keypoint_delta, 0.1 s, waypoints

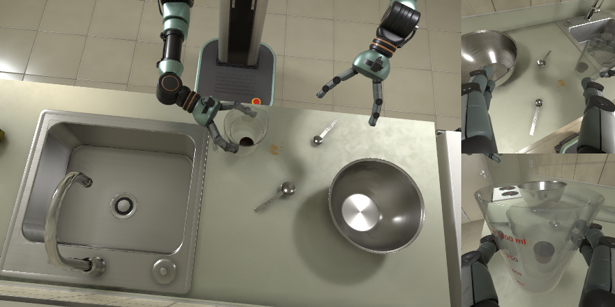R 69 992 405, 88 19 -44, -45 -2 -89, 105, tips 0 -62 146, 12 62 147, -12 59 147. L 335 876 430, -42 57 -71, -86 0 51, 126, tips 0 75 145, 12 -74 147, -12 -74 147. Camera 1284, 4 95 32, 100 -4 0

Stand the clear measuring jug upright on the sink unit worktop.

R509513501492502496514492518t500540498i500469501m500469500 L500500500
